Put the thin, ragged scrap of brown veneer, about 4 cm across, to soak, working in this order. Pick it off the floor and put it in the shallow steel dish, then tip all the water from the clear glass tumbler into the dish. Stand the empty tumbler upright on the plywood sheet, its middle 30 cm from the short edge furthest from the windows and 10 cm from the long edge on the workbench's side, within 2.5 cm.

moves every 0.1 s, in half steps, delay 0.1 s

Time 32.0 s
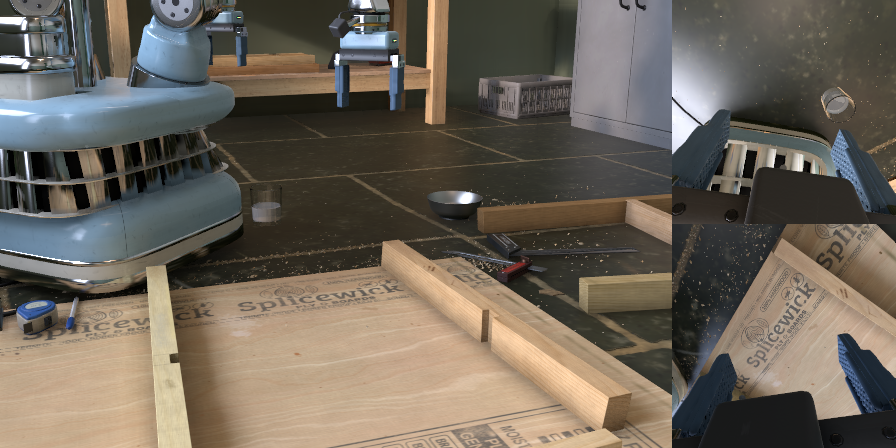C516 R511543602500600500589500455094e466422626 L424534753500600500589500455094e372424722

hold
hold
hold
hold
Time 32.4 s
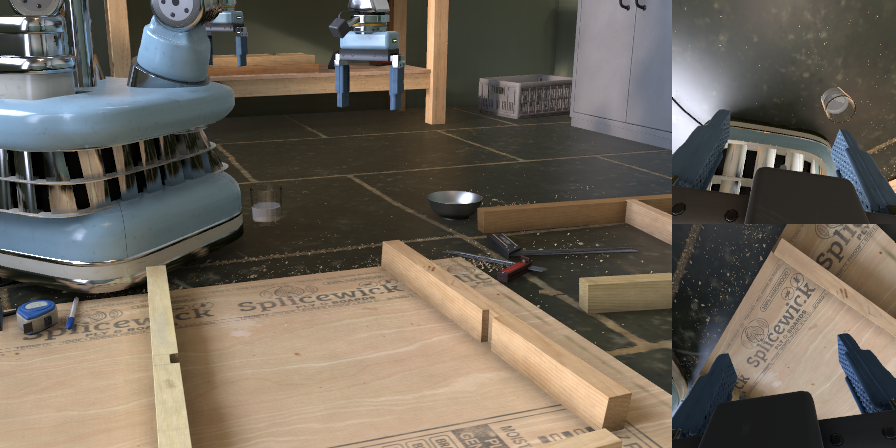C516 R511543602500600500589500455094e466422626 L424534753500600500589500455094e372424722

hold
hold
hold
hold
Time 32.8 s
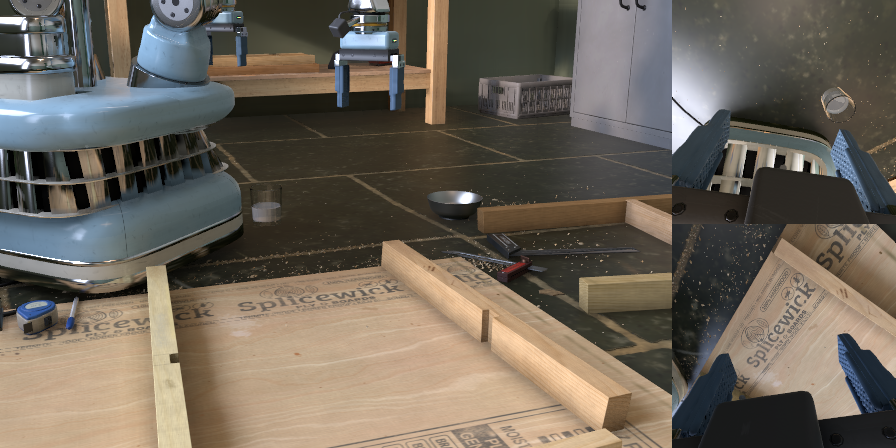C516 R511543602500600500589500455094e466422626 L424534753500600500589500455094e372424722

hold
hold
hold
hold
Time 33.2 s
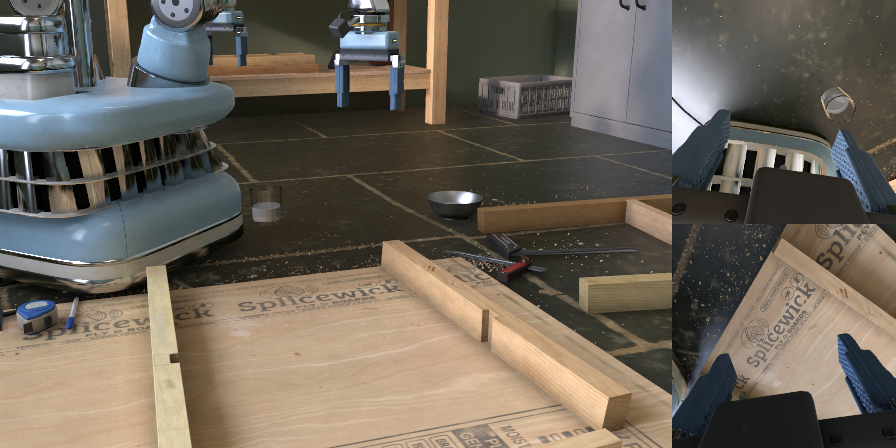C516 R511543602500600500589500455094e466422626 L424534753500600500589500455094e372424722

hold
hold
hold
hold
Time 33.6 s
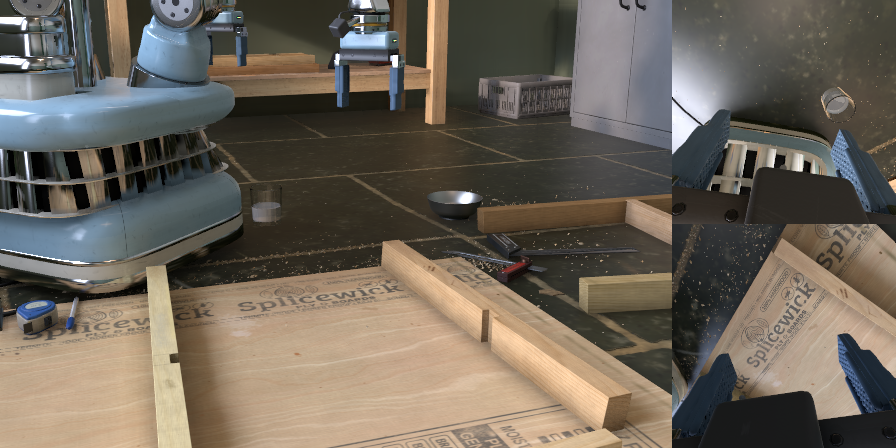C516 R511543602500600500589500455094e466422626 L424534753500600500589500455094e372424722

hold
hold
hold
hold
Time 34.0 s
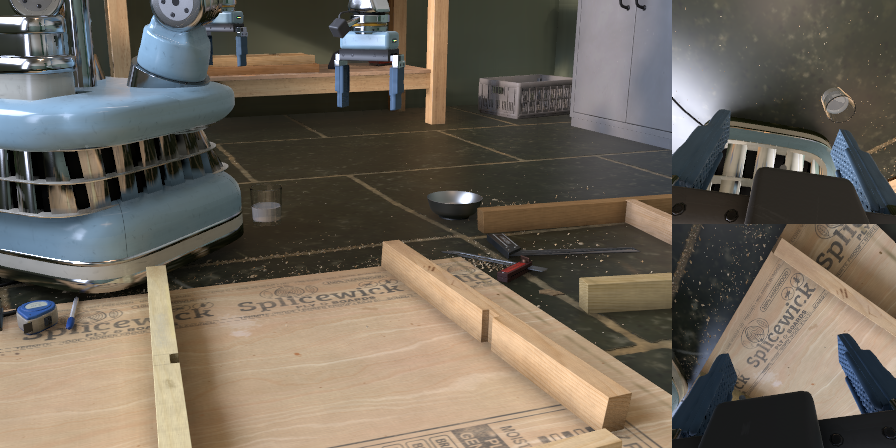C516 R511543602500600500589500455094e466422626 L424534753500600500589500455094e372424722

hold
hold
hold
hold
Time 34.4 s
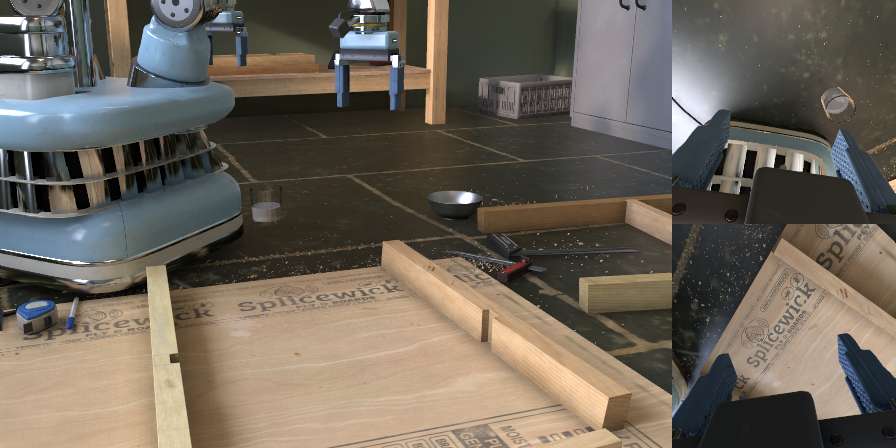C516 R511543602500600500589500455094e466422626 L424534753500600500589500455094e372424722

hold
hold
hold
hold
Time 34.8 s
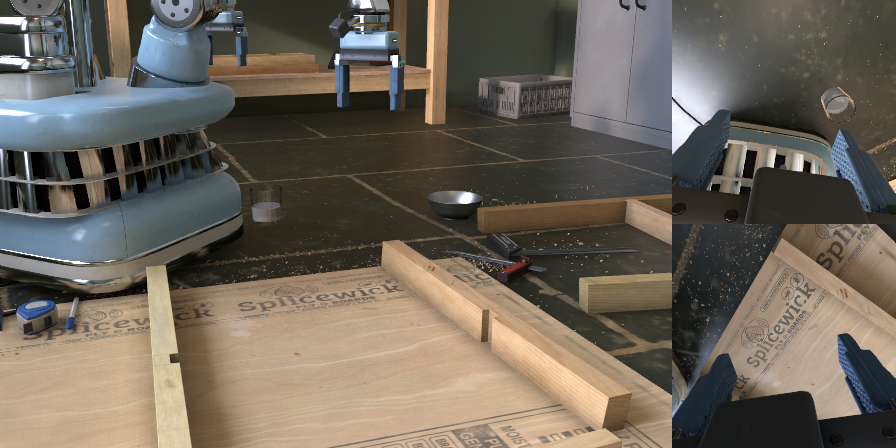C516 R511543602500600500589500455094e466422626 L424534753500600500589500455094e372424722

hold
hold
hold
hold
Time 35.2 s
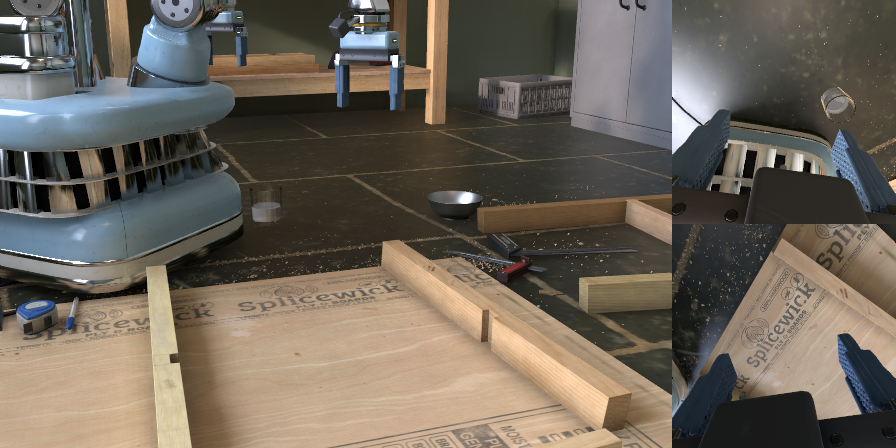C516 R511543602500600500589500455094e466422626 L424534753500600500589500455094e372424722

hold
hold
hold
hold
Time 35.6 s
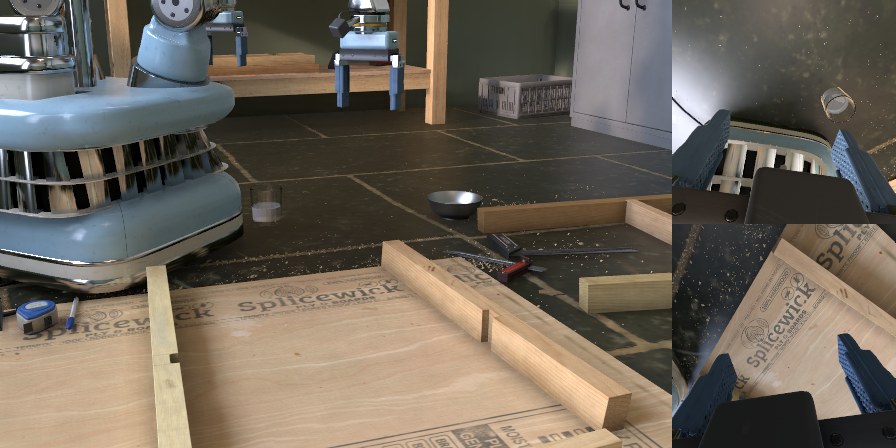C516 R511543602500600500589500455094e466422626 L424534753500600500589500455094e372424722

hold
hold
hold
hold
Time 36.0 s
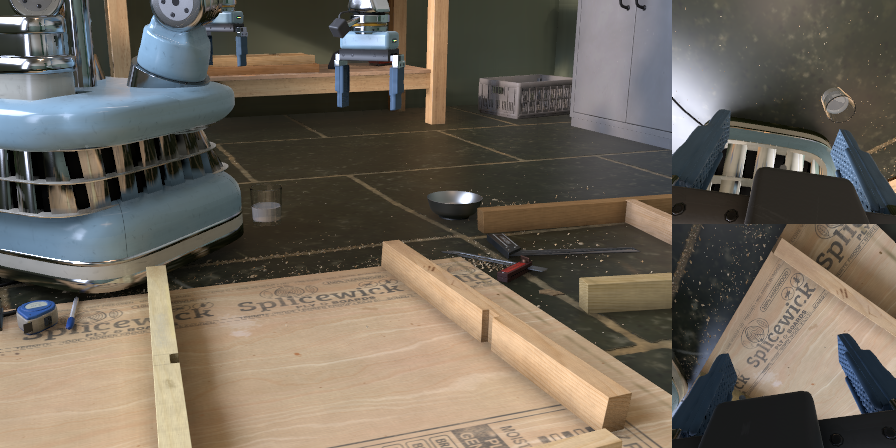C516 R511543602500600500589500455094e466422626 L424534753500600500589500455094e372424722

hold
hold
hold
hold
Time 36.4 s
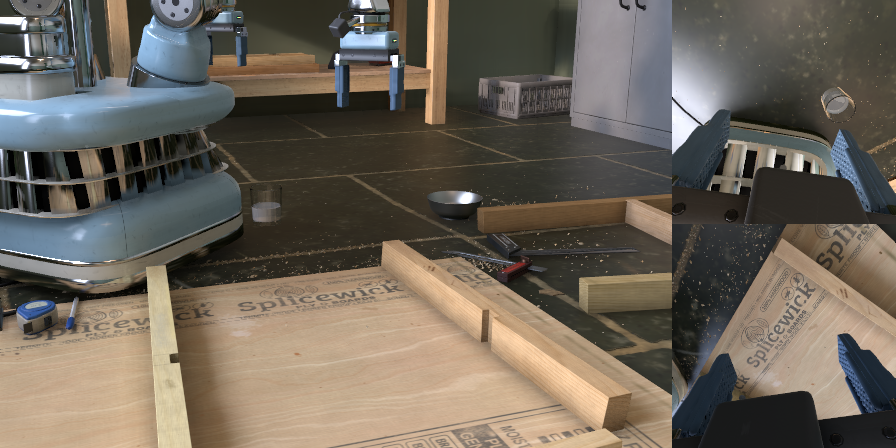C516 R511543602500600500589500455094e466422626 L424534753500600500589500455094e372424722

hold
hold
hold
hold
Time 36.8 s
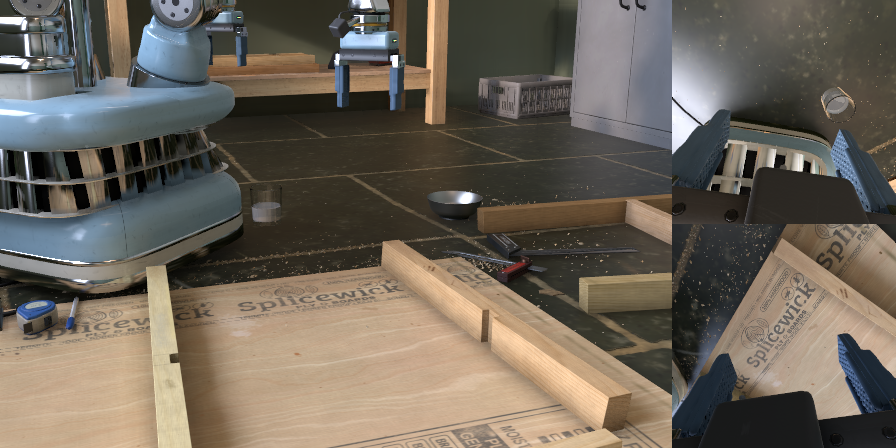C516 R511543602500600500589500455094e466422626 L424534753500600500589500455094e372424722

hold
hold
hold
hold
